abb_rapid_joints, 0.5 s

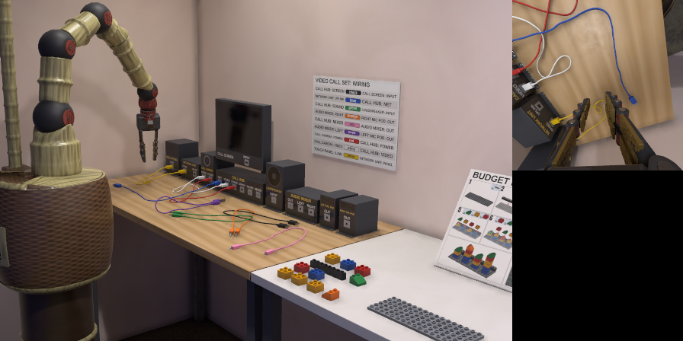R joints -24 9 45 83 11 34 -50, 566 273 945, 9 16 -98, -91 42 -2, 32. Torso joints 249. Base. Camera -859 -1937 1451, 66 72 -21, 74 -68 0
MoveAbsJ [-24.1,9.2,45.5,82.6,11.0,34.2,-49.6], vmax, fine, tool0;
g_MoveTo 32.0;
Set_torso [249.2];
Set_base [0.0,0.0,0.0];

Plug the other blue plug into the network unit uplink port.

MoveAbsJ [-33.8,13.2,48.1,79.5,17.1,34.6,-75.7], vmax, fine, tool0;
g_MoveTo 35.0;
Set_base [0.0,0.1,0.0];
